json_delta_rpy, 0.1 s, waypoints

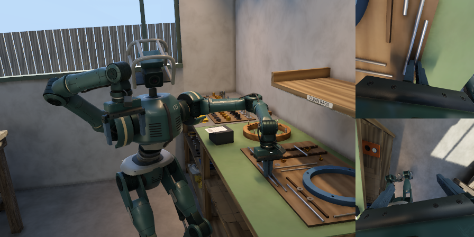R 383 -323 315, 0 0 -100, 0 -100 0, 110. L 509 252 21, 1 0 -100, -49 -87 0, 7. Base. Camera 1203 -693 623, -78 55 -28, 59 80 -7

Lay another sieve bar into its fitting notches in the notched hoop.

{"right": {"position": {"x": 0.5, "y": 0.0, "z": -0.4}}, "left": {"position": {"x": -6.6, "y": 10.6, "z": 22.0}, "rotation": {"roll": -0.4, "pitch": -0.1, "yaw": -0.1}, "grip": 0.00}, "base": {"forward": -0.2, "left": 0.1, "turn_left": 0.0}}
